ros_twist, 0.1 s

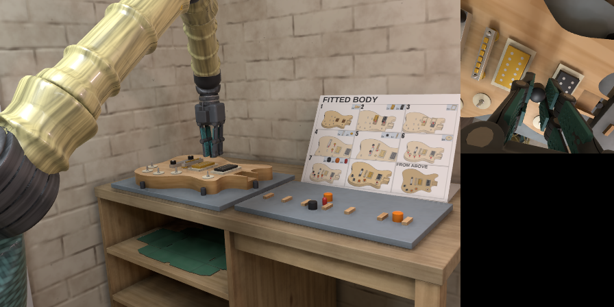R 857 -69 1002, 0 0 -100, -1 -100 0, 19. Camera -277 -815 1257, 84 51 -20, 50 -86 -6

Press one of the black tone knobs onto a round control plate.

twist: {linear: {x: -0.016, y: 0.235, z: 0.003}, angular: {x: -0.04, y: 0.01, z: -0.09}}
gripper: {position: 0.000}
